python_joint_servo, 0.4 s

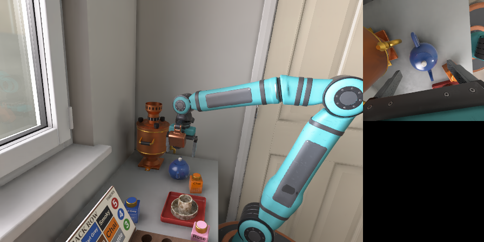R joints -10 -20 127 0 72 -102, 435 63 129, 0 0 -100, -93 -36 0, 110. Camera -66 806 558, 54 -79 -30, -81 -58 8
arm.servo_j([-0.168, -0.347, 2.222, -0.002, 1.261, -1.773])
arm.gripper.move(0.110)

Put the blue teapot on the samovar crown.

arm.servo_j([-0.166, -0.324, 2.295, -0.002, 1.166, -1.775])
